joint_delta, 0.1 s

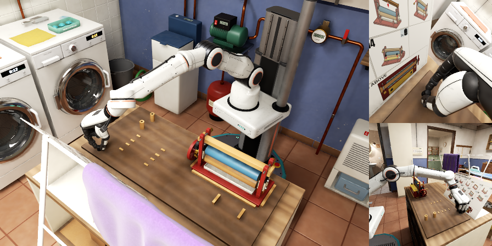R joints 0 51 51 -57 76 53, 851 -112 36, 0 0 -100, 47 -89 0, 1, tips 21 50 176, 23 83 178, 9 61 95, -14 58 85, -30 58 77. Torso joints 385. Base. Camera 1182 786 909, -51 -57 -64, -76 65 2

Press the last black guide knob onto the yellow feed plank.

R497493484494530482499t500508498i501492498m500500496r500501496l500501497 B500500500
